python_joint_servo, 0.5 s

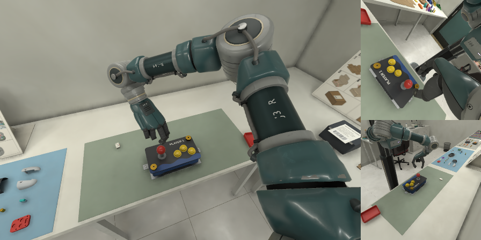R joints 109 18 -121 82 -48 101 31, 478 -72 183, 0 0 -100, -93 -38 0, 42, tips 15 19 125, 24 75 125, 7 75 125, -10 40 66, -21 39 60. Torso joints 686. Base. Head -20 46. Camera 130 -29 607, 65 -24 -72, -34 -94 0
arm.servo_j([1.907, 0.313, -2.109, 1.425, -0.837, 1.768, 0.536])
arm.gripper.move(0.042)
arm.move_thumb(0.015, 0.019, 0.125)
arm.move_index(0.024, 0.075, 0.125)
arm.move_middle(0.007, 0.075, 0.125)
arm.move_ring(-0.010, 0.040, 0.066)
arm.move_little(-0.021, 0.039, 0.060)
torso.move(0.686)
base.move(0.000, 0.000, 0.000)
head.move(-0.351, 0.799)

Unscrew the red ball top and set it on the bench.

arm.servo_j([1.924, 0.538, -2.196, 1.521, -0.558, 1.317, 1.237])
arm.move_thumb(0.015, 0.018, 0.125)
arm.move_index(0.024, 0.075, 0.126)
arm.move_middle(0.006, 0.075, 0.125)
